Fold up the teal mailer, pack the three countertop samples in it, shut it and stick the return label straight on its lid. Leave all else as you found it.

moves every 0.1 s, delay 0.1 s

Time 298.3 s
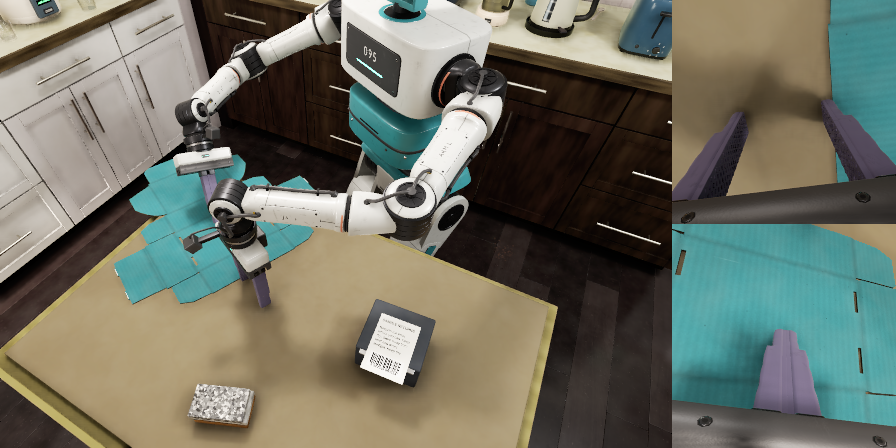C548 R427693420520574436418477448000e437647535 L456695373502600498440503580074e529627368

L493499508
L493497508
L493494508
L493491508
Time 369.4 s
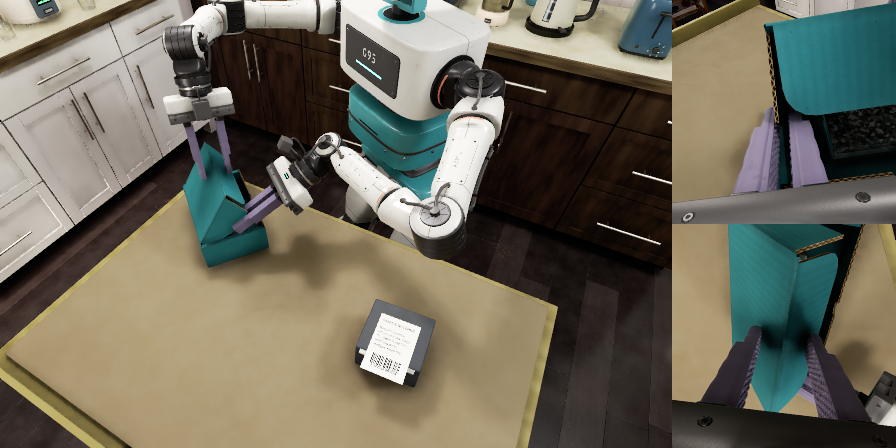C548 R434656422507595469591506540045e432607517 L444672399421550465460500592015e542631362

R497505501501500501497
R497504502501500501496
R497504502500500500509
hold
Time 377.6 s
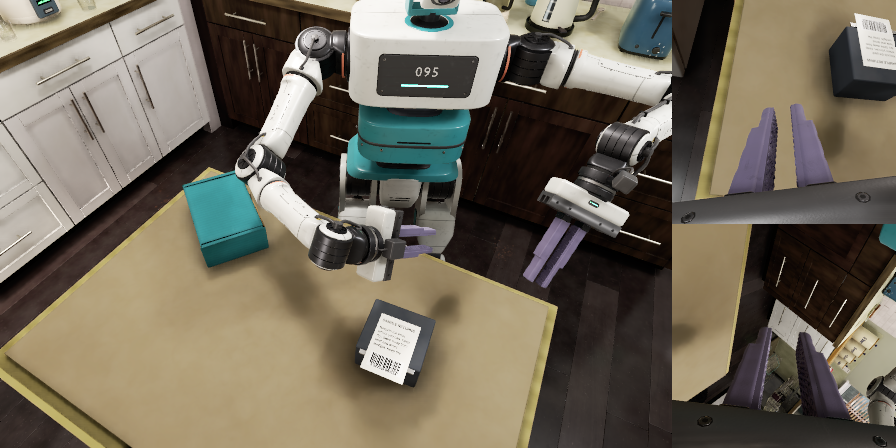C548 R548664380581540542516415550026e458649419 L589658353456574449410466529015e676615435

R481493445516530488500e475495511
R474496442513530491500e474489509
R468499443511528493500e478490510
R464501447509527494500e480491509
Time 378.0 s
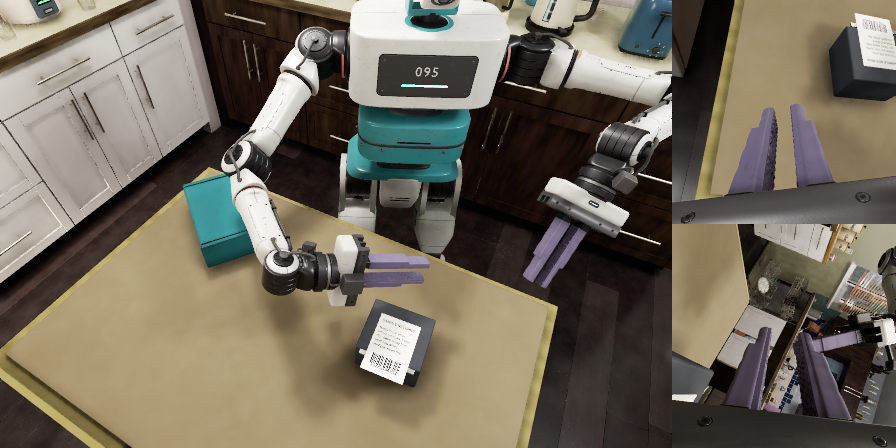C548 R538661356598519508517404520026e448646423 L589658353456574449410466529015e676615435

R460503450507525495500e482493510
R456504453506524496500e484494509
R454505456506524497500e485495510
R452506459505523497500e487496510
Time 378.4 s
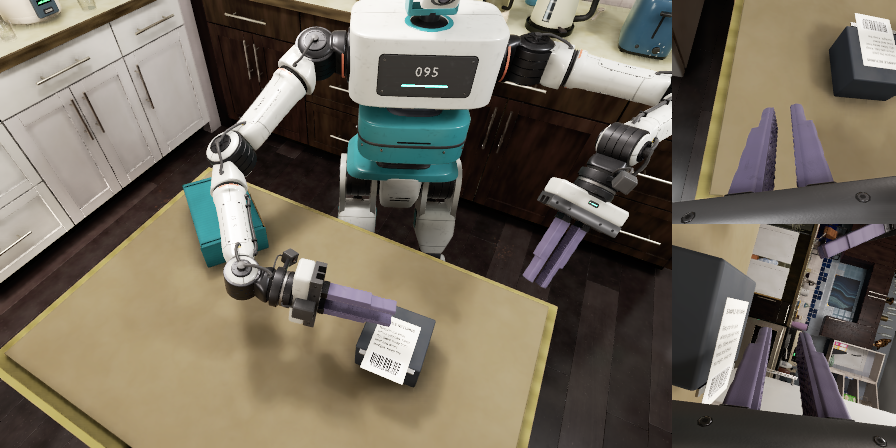C548 R520663334595513473514401503026e441643427 L589658353456574449410466529015e676615435

R456511464504522497500e491502508
R463518470503519498500
R482524482502512499500
R500525493
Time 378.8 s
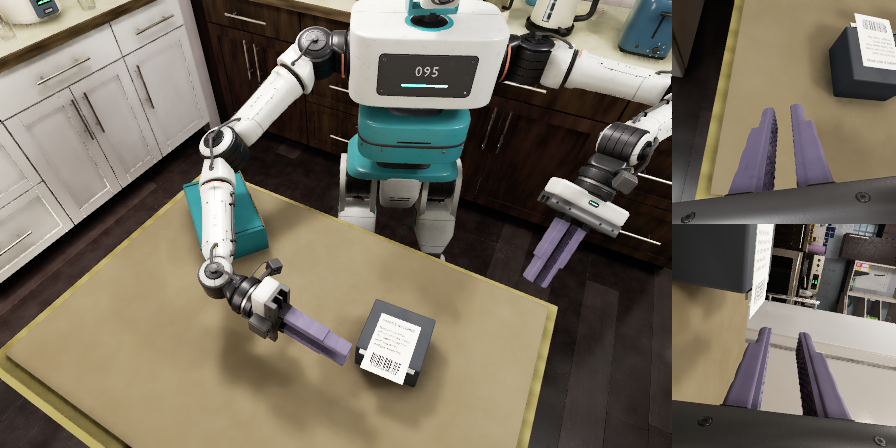C548 R503667321585512449510401494026e439644429 L589658353456574449410466529015e676615435

R506516498
hold
hold
hold
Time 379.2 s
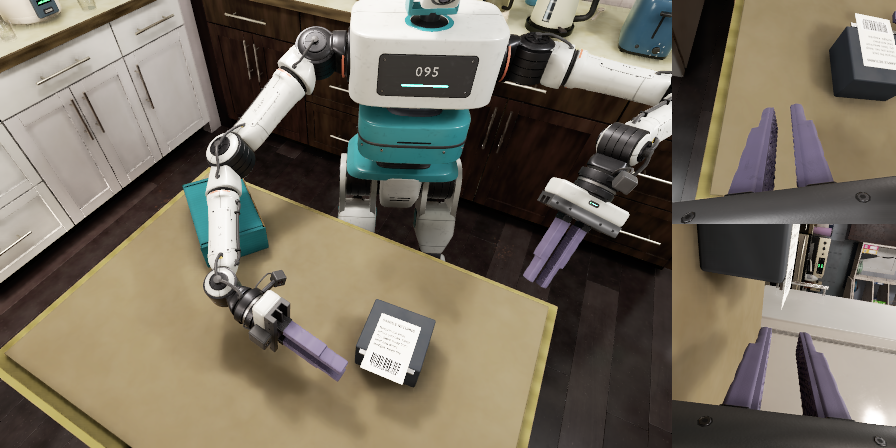C548 R503674319583512445510401493026e442647429 L589658353456574449410466529015e676615435

R508500501
R516500502
R522500503
R523500503500500500474
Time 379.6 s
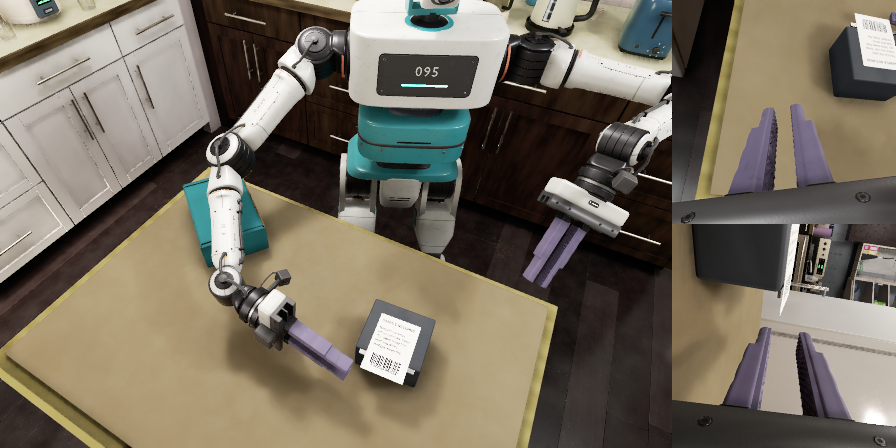C548 R507674319583512445510401493026e442648429 L589658353456574449410466529015e676615435

R518500502e500498499
R510500501e499496498
R503500501
hold
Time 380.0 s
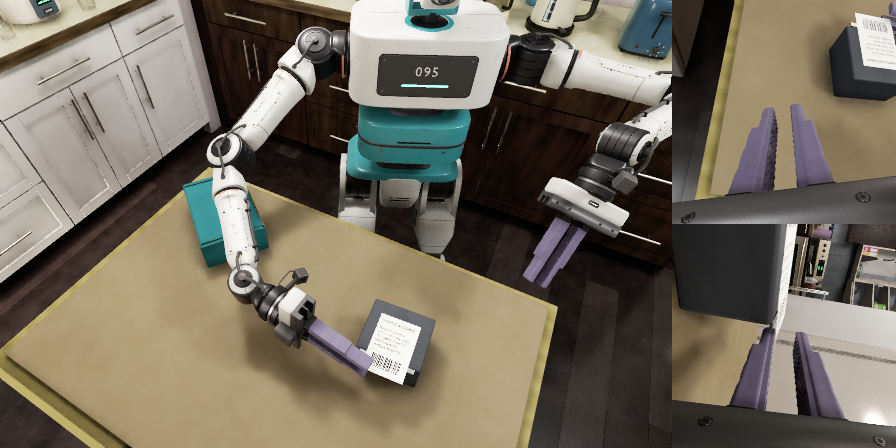C548 R514674320583512445510401493009e442648428 L589658353456574449410466529015e676615435

hold
R501500500
hold
R500500500
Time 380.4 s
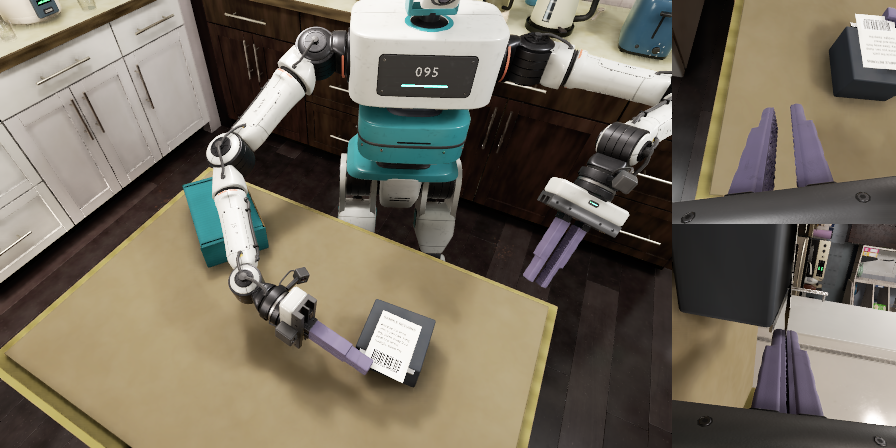C548 R515675320583512445510401493000e442648428 L589658353456574449410466529015e676615435

hold
hold
hold
R500495500
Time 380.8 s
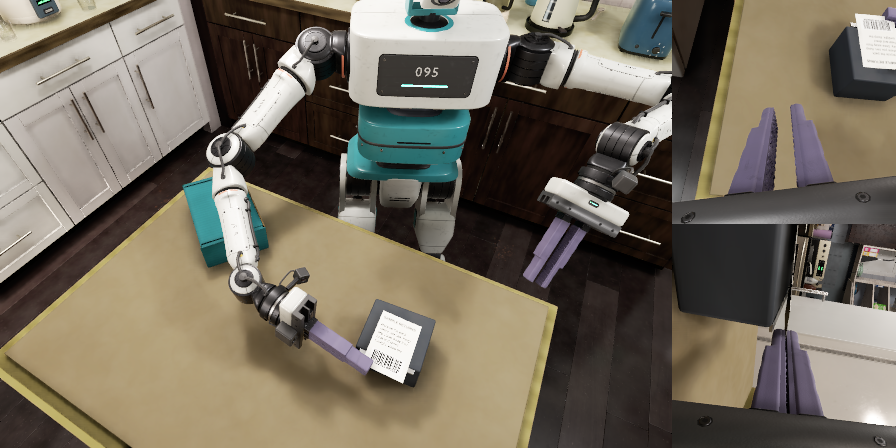C548 R515675321583512445510401493000e442648428 L589658353456574449410466529015e676615435

R500489500
R501480503e489482500
R502473505e485474501
R502467506e484471502
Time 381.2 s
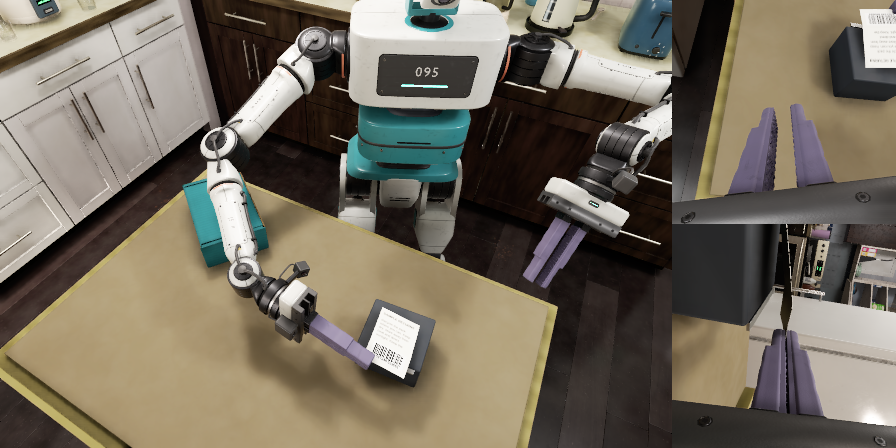C548 R515666322583512445510401493000e438641429 L589658353456574449410466529015e676615435

R503466506e486471502
R502469504e490473500
R501474501e494477499
R500479500e496482500
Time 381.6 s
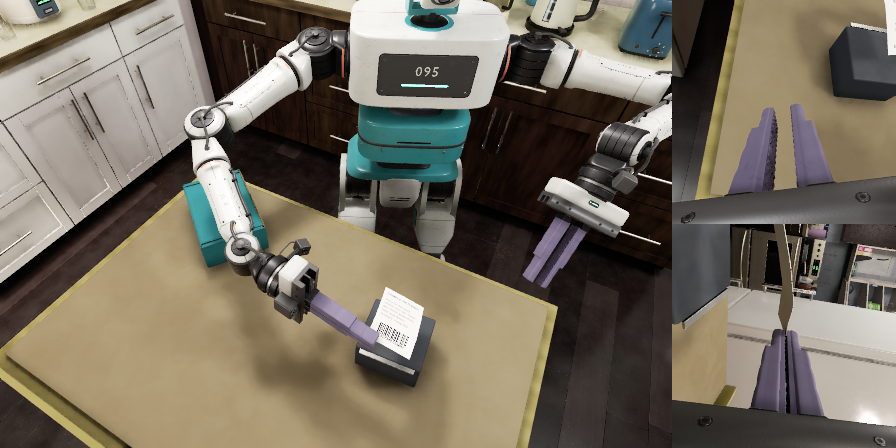C548 R516654323583512445510401493000e434632429 L589658353456574449410466529015e676615435

R499484500e497484500
R500491500
hold
hold
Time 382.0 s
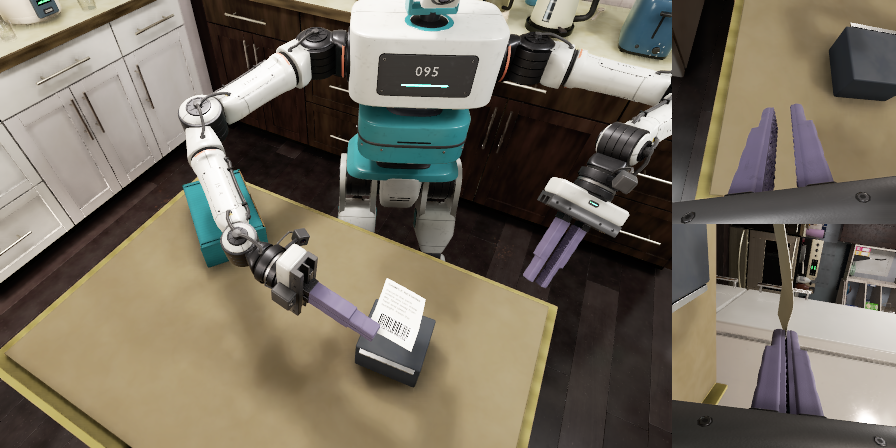C548 R516649323583512445510401493000e432625429 L589658353456574449410466529015e676615435

hold
B500500497
B500500488
B500500474
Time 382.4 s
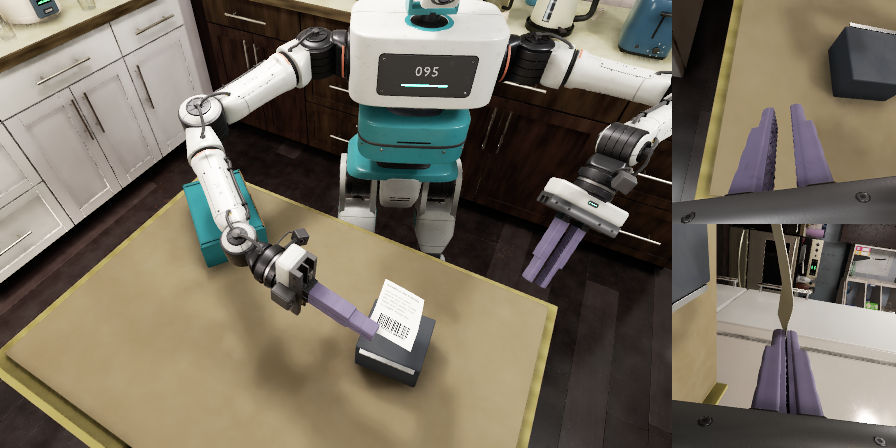C548 R514649324582512444510401493000e432625430 L587658353455574450411466530015e675615433

R498500500 L498500500 B500500461
B500500450
R498500500 B500500441
B500500433
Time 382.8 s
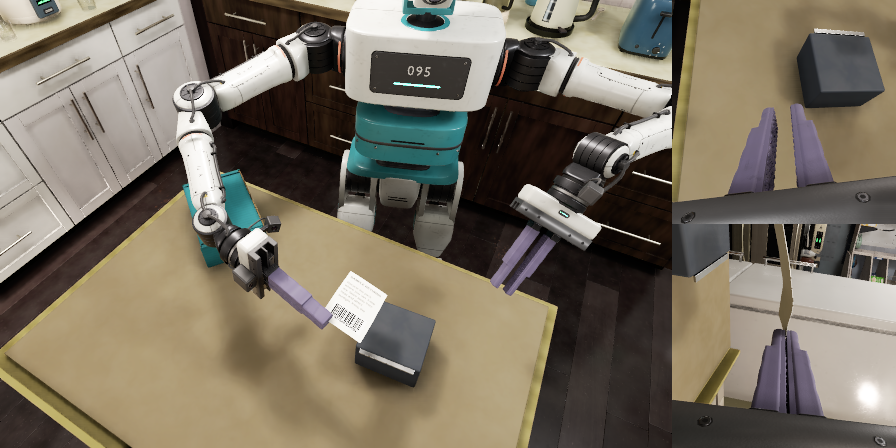C548 R489649331573512433509401492000e424625448 L566658349448574457416466543015e665615415

L499500500 B500500428
B500500426
R500500501 B500500427
B500500430
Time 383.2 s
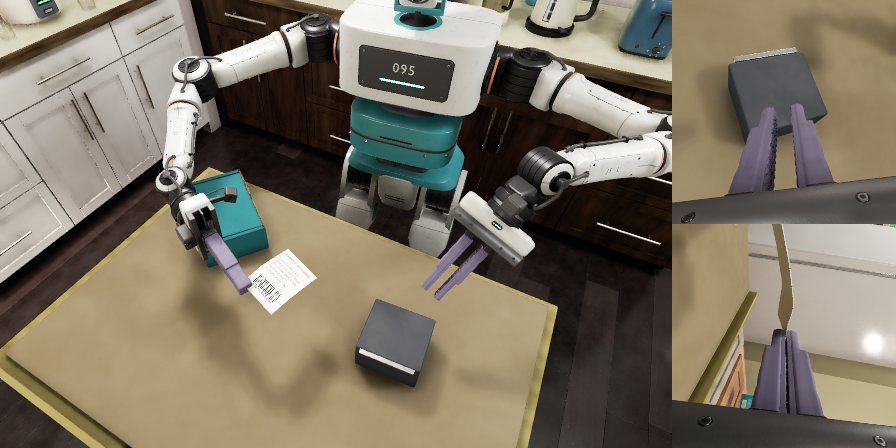C548 R459649346558512420507401490000e419625470 L538658348441574468426466558015e651615397

B500500435
B500500442
B500500451
R501500499 L501499499 B500500463
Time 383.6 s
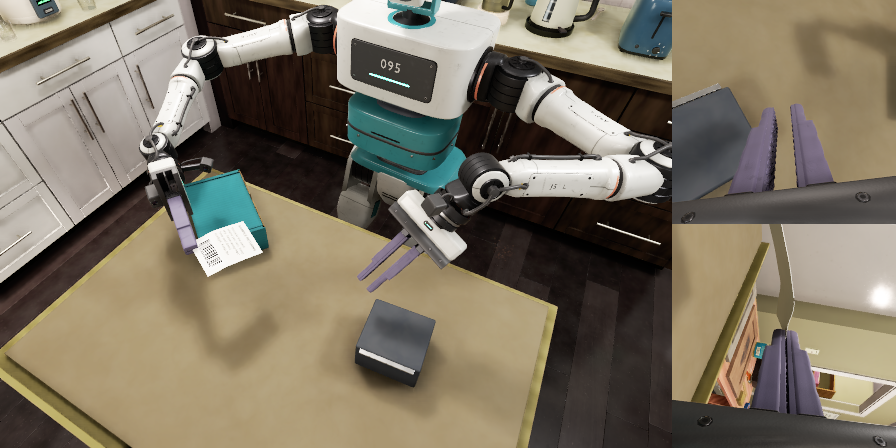C548 R431649368541512409505401489000e418625501 L508658354436574481440467572015e626615376

B500500476
R501500498 L502500499 B500500489
R502500498
hold
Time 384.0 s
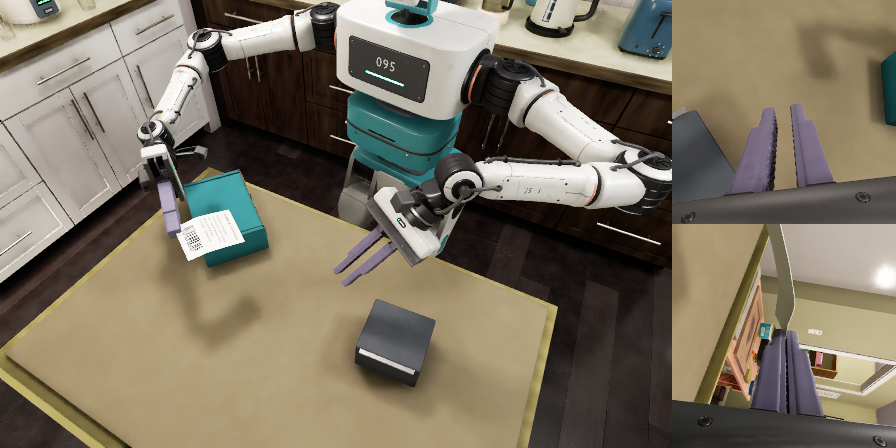C548 R426649373536512408504401489000e418625507 L503658356435574484443467575015e621615372

hold
hold
R509503491502503506500e500493497 L494500503499501499485
R520508482503507512500e500486493 L488500506499503499500
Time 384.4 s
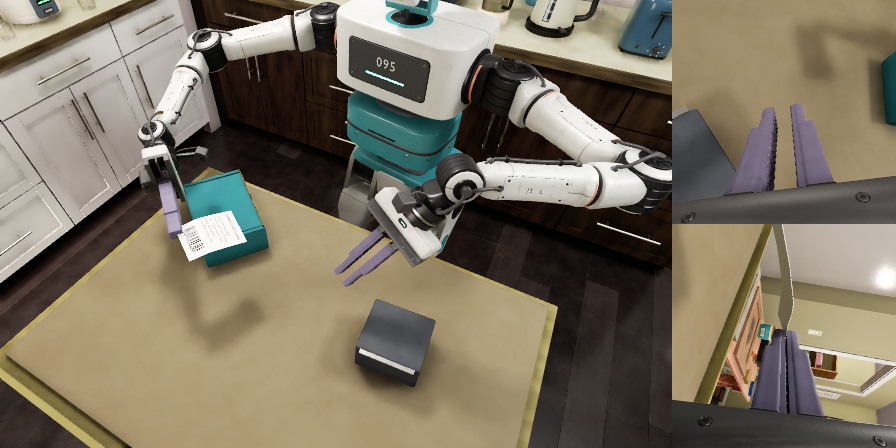C548 R426649372536513407505401488000e418625507 L503658356435574484443467575015e622615373

R530515476501512518500e501491487 L484500508498504498500
R534521477499515523500e504513487 L481500510497505498500
R535514485497518523500e509542489 L476499513497508497500
R528496493492521521500 L472499516496511496500
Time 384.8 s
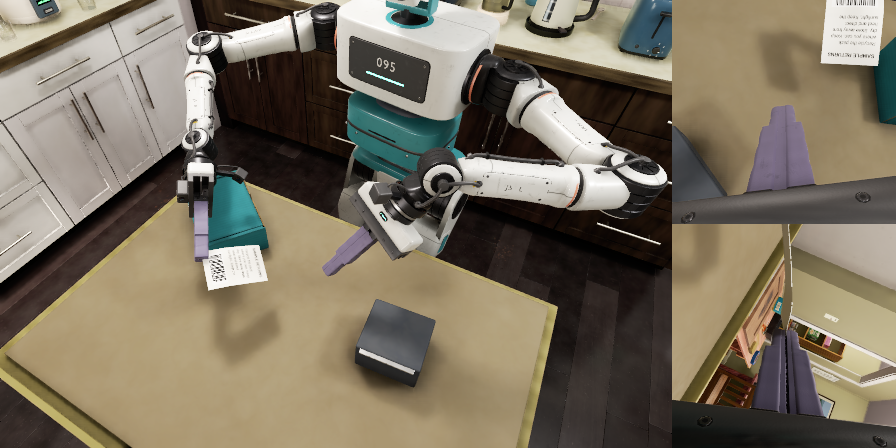C548 R440655363513520403531406485000e419624502 L495658360436576486448471580000e614614370

R517487505490524518500 L470500517495512495500
R508476515486526514500 L468499517494513495500
R499474527485527509500e521539492 L468499517494515495500
R492475537486528504500e520531492 L469499517494516496500
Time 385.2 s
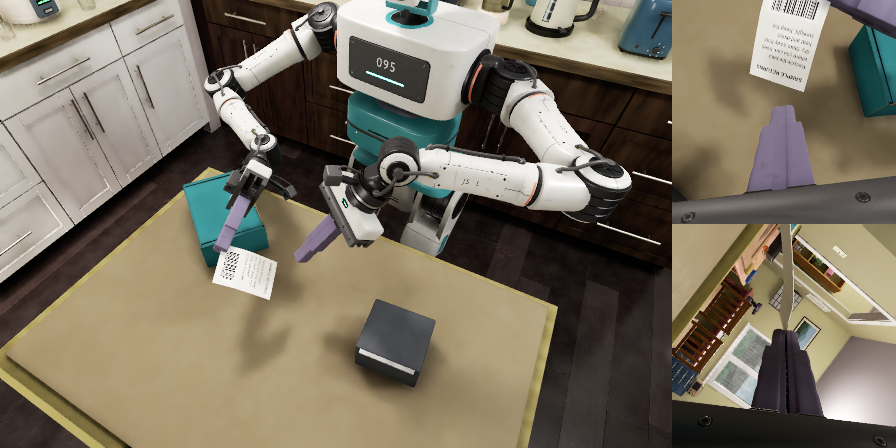C548 R447647368469500405548414484000e429650497 L480658368441580493465482592000e594612366

R487480545487528501500e519528494 L469500517494516496500
R484488549489528499500e519526496 L469500517495516496500
R482496551491526497500e517522498 L469499517495516496500
R483502551492524496500e516519500 L469498517495516497500
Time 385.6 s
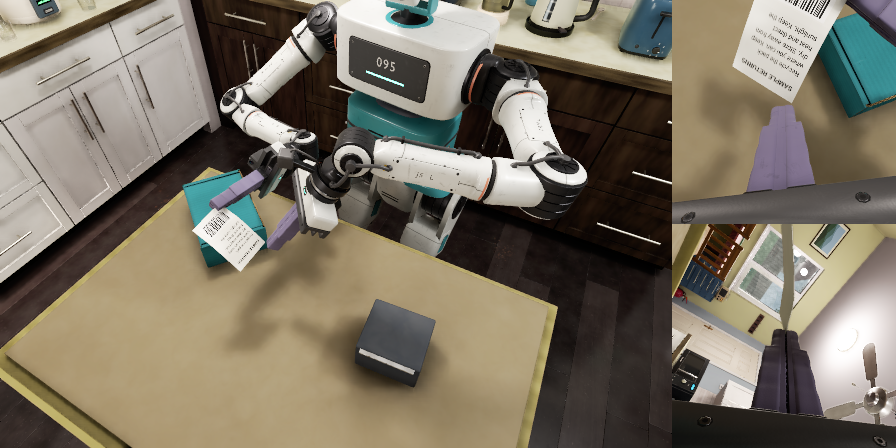C548 R441641389435487425540410481000e436661496 L466657376445584501489491599000e577610367

R484507551493523495500e519524504 L469499516495515498500
R485511551494522494500e528533511 L470500516496513498500
R488516550496521494500e537538516 L472500515497511498500
R490519549496521493500e542537517 L474499514497510499500
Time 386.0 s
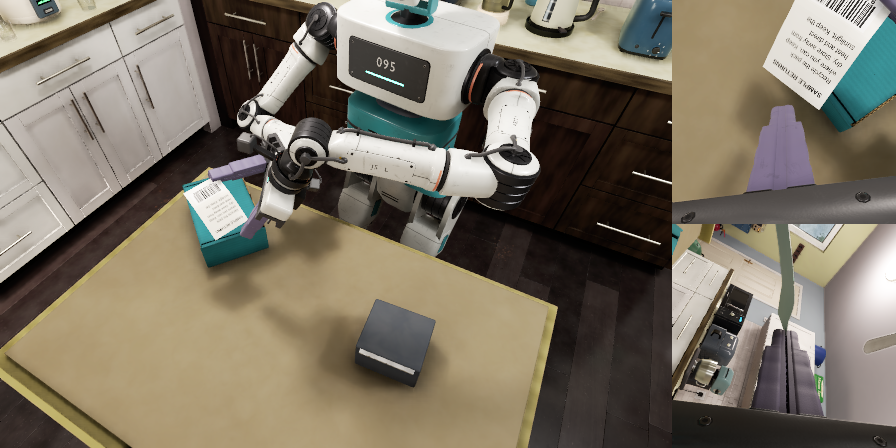C548 R435644409415487448527406479000e443670498 L454657382449586506507497600000e565609370

R492522546496521493500e547534515 L478500512498508500500
R494525541497519493500e548530514 L483502509499505500500
R496526530499512495500e537521519 L487503506499503500500
R497523519e522512523 L490502505499502500500
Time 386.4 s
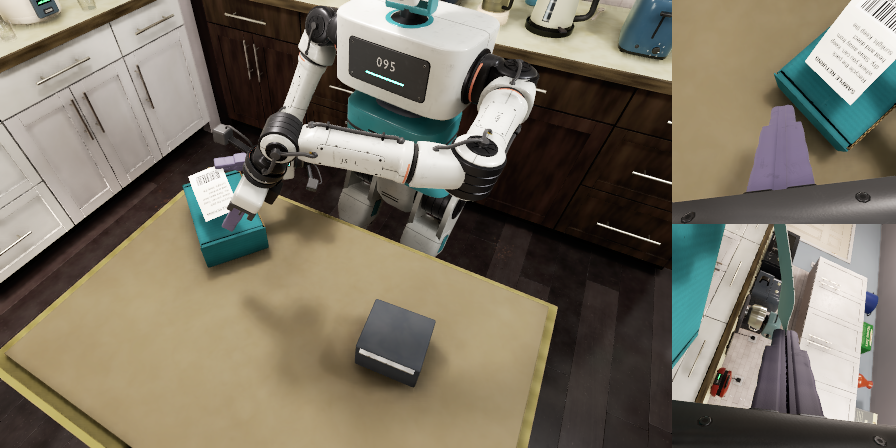C548 R432655429403496475510403477000e466686508 L445658387451587510519499598000e552609375

R499513509e510505516 L494501503
R500504502
hold
hold
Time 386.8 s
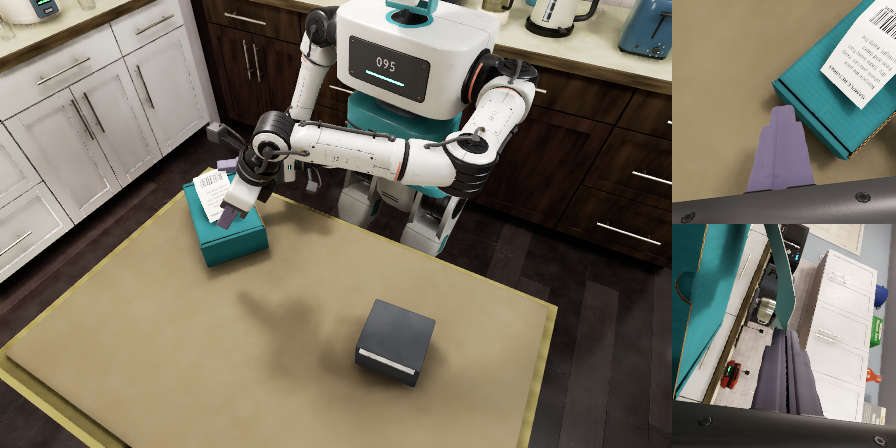C548 R432658432403496476510403477000e469688512 L443658388451587510519500598000e551609376

hold
hold
hold
hold
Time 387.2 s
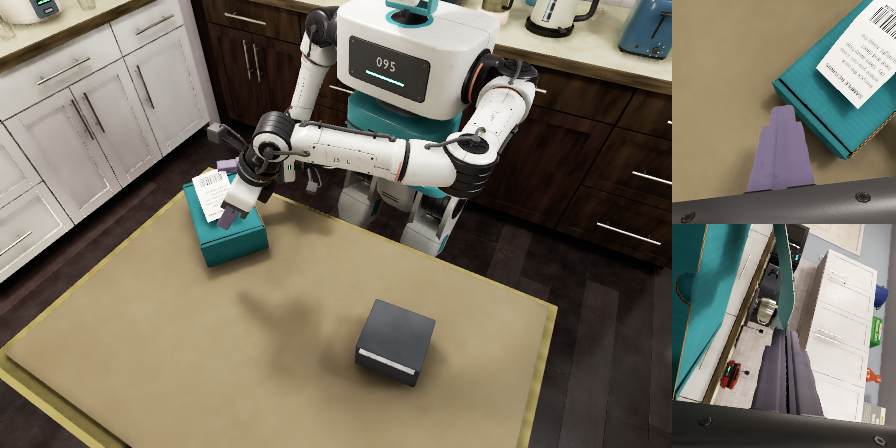C548 R432658432403496476510403477000e469688512 L443658388451587510519500598000e551609376

L500499500500501500500
hold
L500500500500500500500
hold
R500503501 L498502505
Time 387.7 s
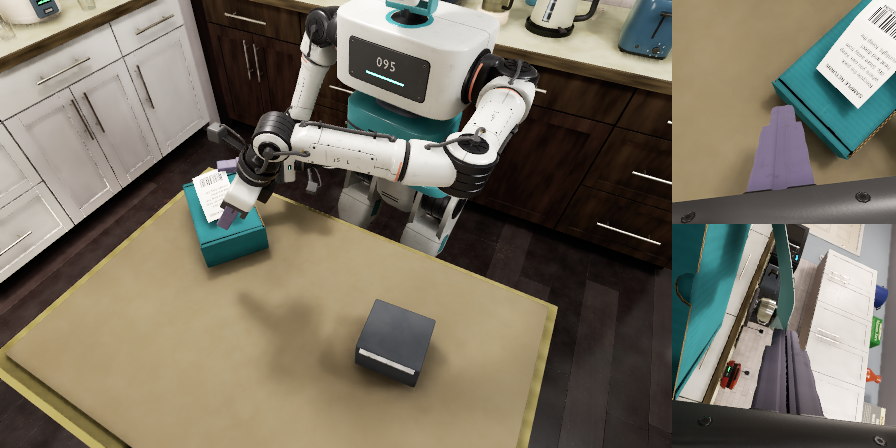C548 R432658432403496476510403477000e469688512 L443658388451587510520500598000e551609376

R500508501e507503505 L494505515
R501513501e513505508 L489508526
R501515502499501500500e513504509 L484510536500499500500
R500516503 L483514539
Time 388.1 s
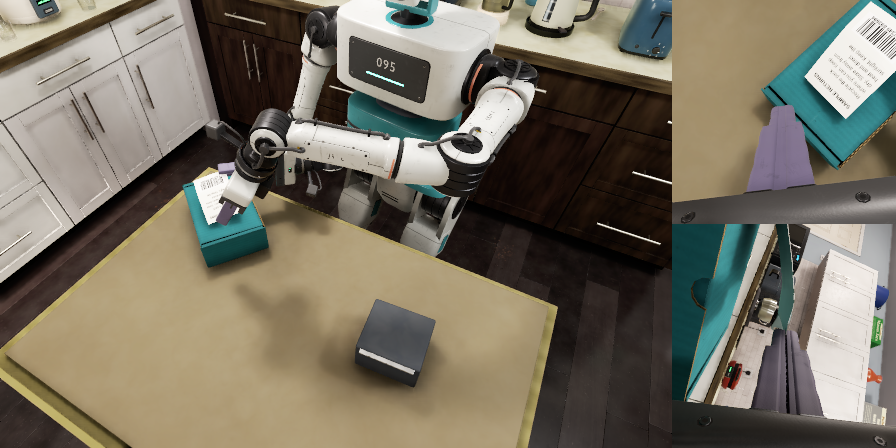C548 R432661432403496476509403477000e471689514 L441660394451587510520500598000e548610378

R499516504500500500500 L484518536
R498515505 L488522527
R498512505 L493526517e491508507
R498508504 L497524508e496509502
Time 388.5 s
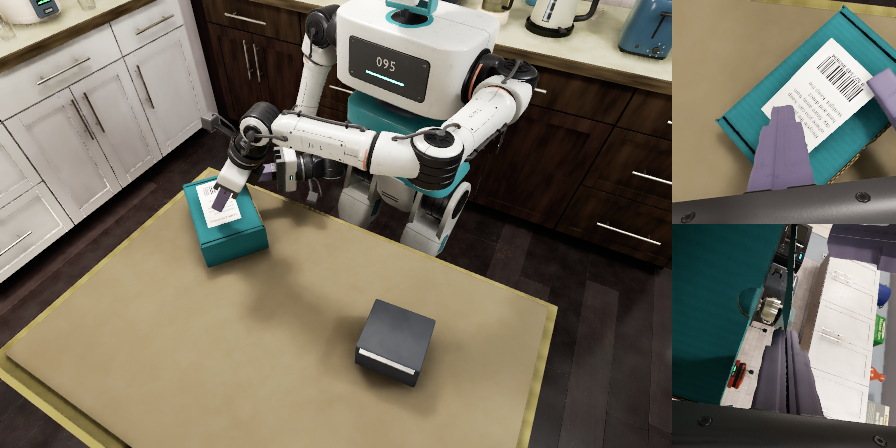C548 R431669434403496476510403478000e473689520 L434669410451587509519500598000e539613384

L499518503e499510501
R500500500500500500510 L500512501500499500500e500505500
L500507500
L500505499
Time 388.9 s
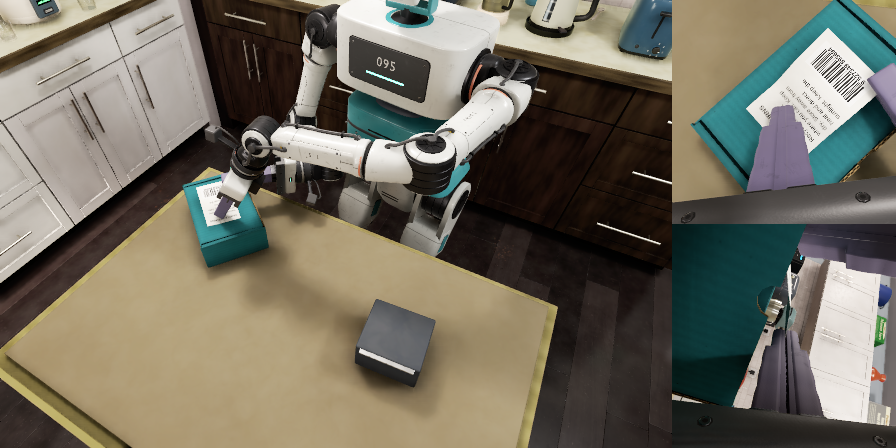C548 R431670435403496476510403478000e473689520 L433676412451587509518500598000e538615384

hold
hold
hold
R500500500
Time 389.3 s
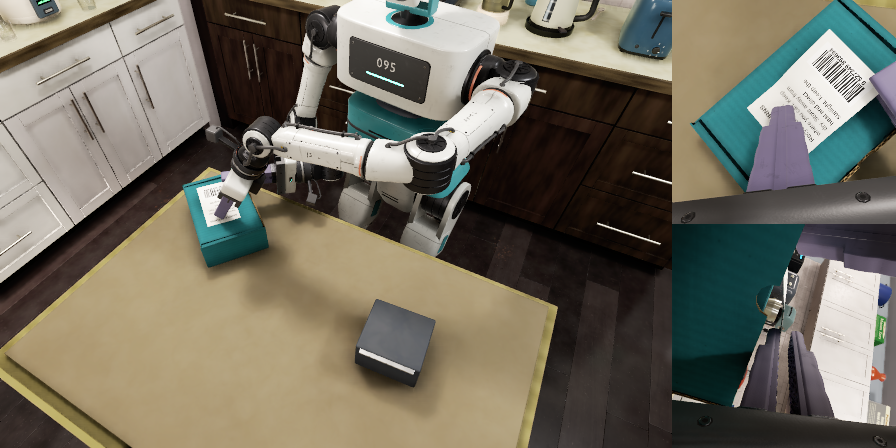C548 R431670435403496476510403478010e473690520 L433676412450586509518500598000e539615384

R500499500
R498499502
R496499507
R493500513 L500502500
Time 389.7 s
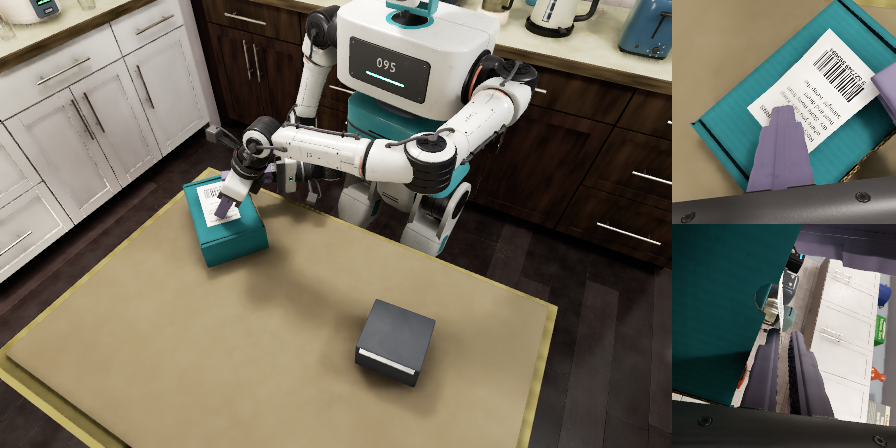C548 R431670435403496476510403478010e473690520 L433676412450586509518500598000e539616384

R491500519 L499496501
R490494523e489492522 L496492509
R489482526e486490522 L490491522
R488473525e487490519 L489498524
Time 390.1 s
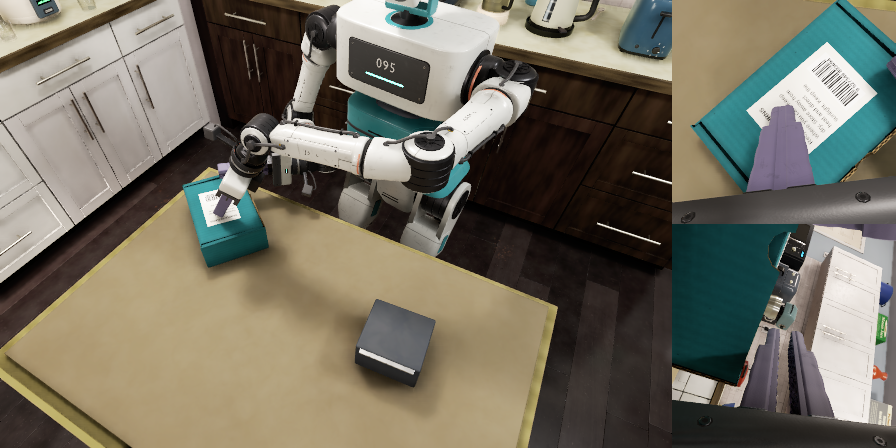C548 R427667444403496476510403478010e468687531 L432674414451587509518500598000e536614387

R489469523e488492514 L493508514
R492470518500501500530e490494509 L498512505
R494475513e492496504 L500508501
R496483508 L500502501
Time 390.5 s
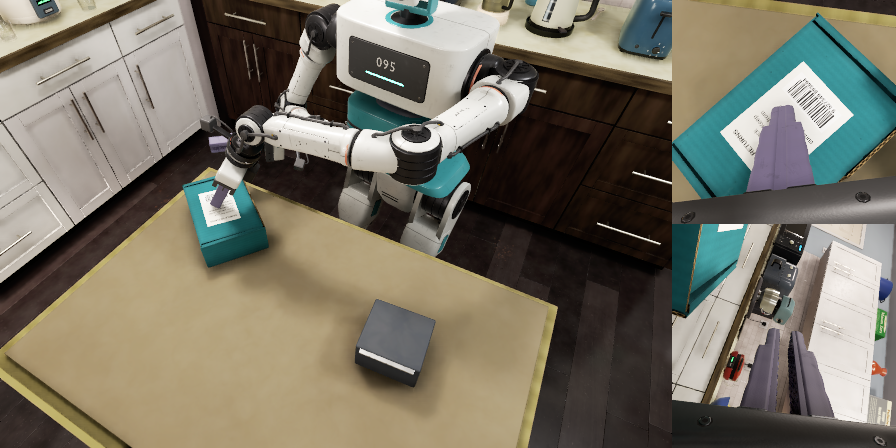C548 R423656453403496476509403478010e464684535 L429676420451587509518500598000e533615389

R498493503 L499496501
L496492509
L490491522
L489499525
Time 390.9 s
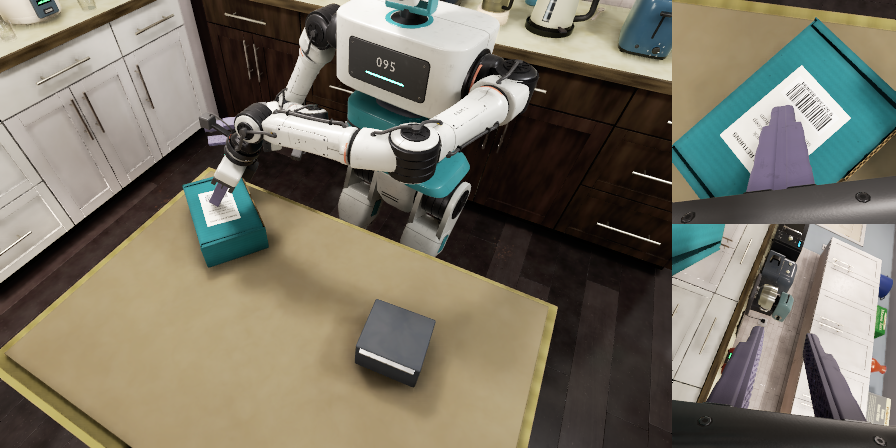C548 R422651455403496477509403478040e463684535 L428674423451587509518500598000e530614392

L493508515
L498512504
L500508500
L500505500
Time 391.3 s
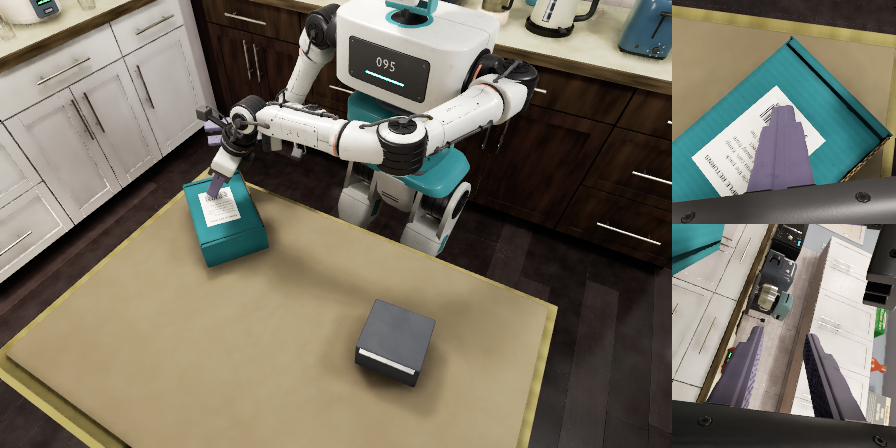C548 R422651455403496477509403478040e463683535 L425676429451587509518500598000e528615395

hold
R499501500 L501498500
L501485499
L505467494
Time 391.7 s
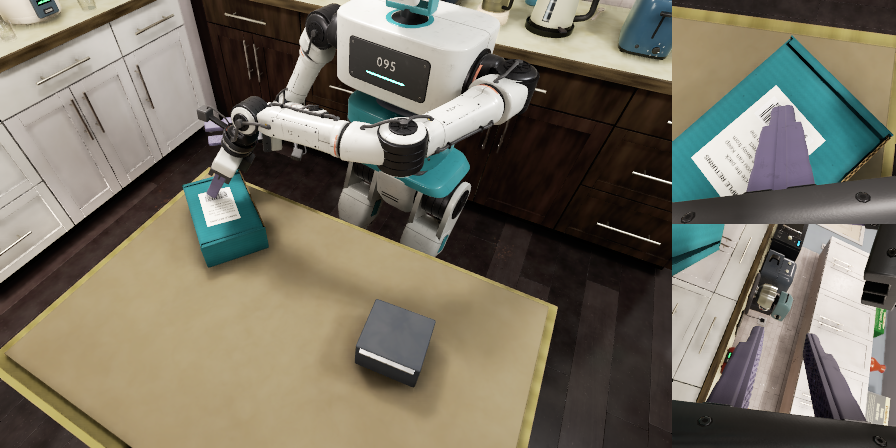C548 R422652455403496477509403478040e463683535 L425675429451587509518500598000e528614395

L514454487e514476486
L521451481500500500540e521472481
L525456477500501500540
L523464478500501500540
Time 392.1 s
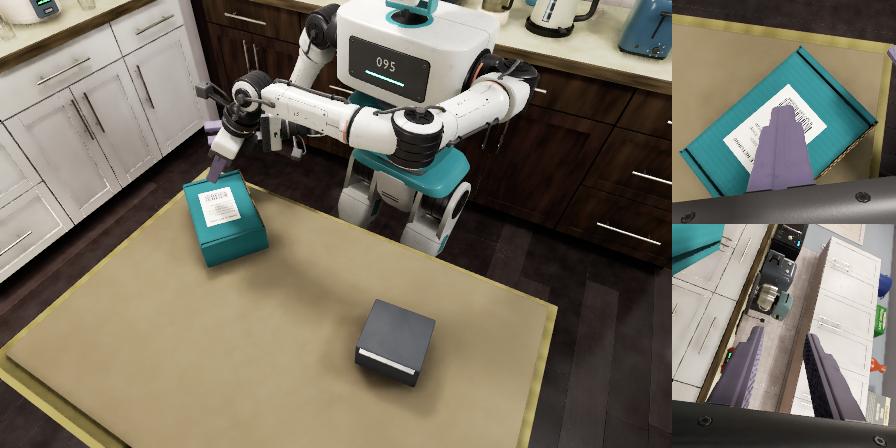C548 R422652455403496477509403478040e463684535 L431658423451586509518500598000e534606390

L519473482500500499540
L512484489500500499540
L505494496500500500532
L500499499500500500500
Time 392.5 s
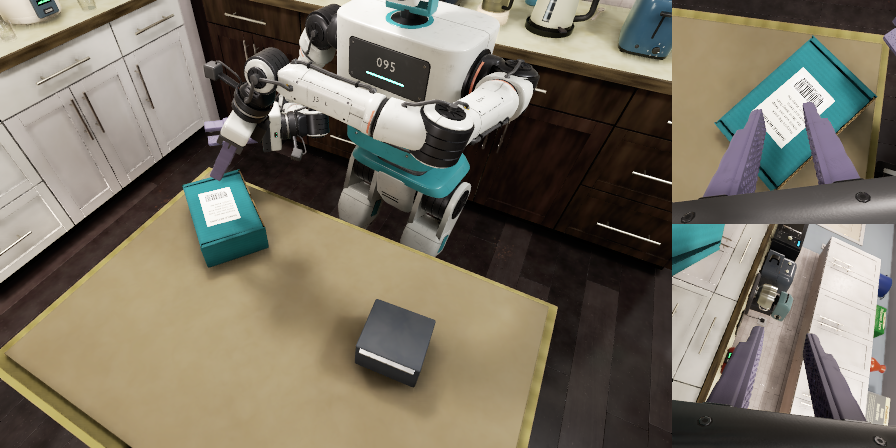C548 R422652455403496477509403478040e463684535 L439645416451587509518500598056e542600384

hold
hold
hold
hold
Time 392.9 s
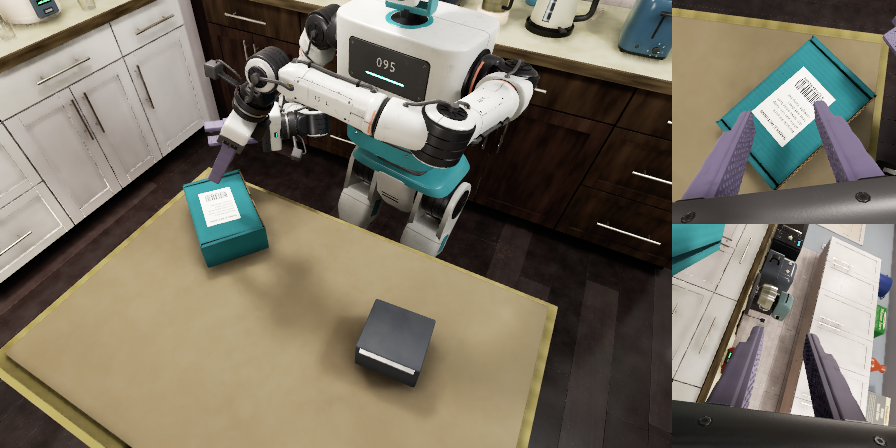C548 R422652455403496477509403478040e463684535 L439645416451587509518500598059e541600384

hold
hold
hold
hold
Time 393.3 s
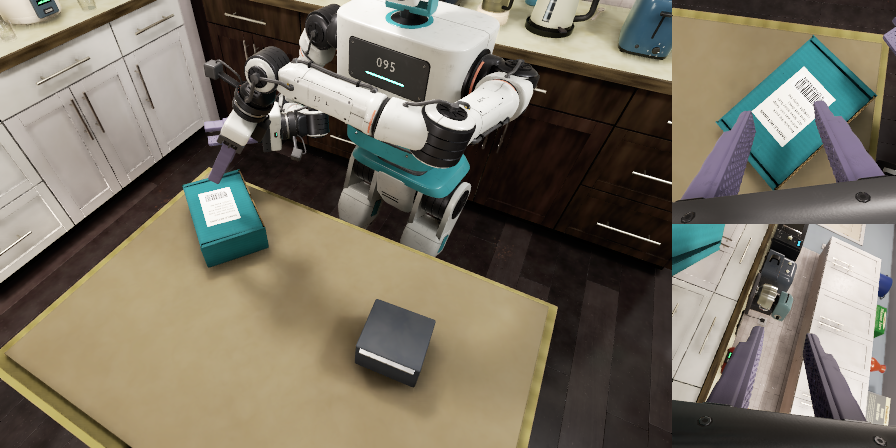C548 R422652455403496477509403478040e463684535 L439645416451587509518500598059e541600384

hold
hold
hold
hold
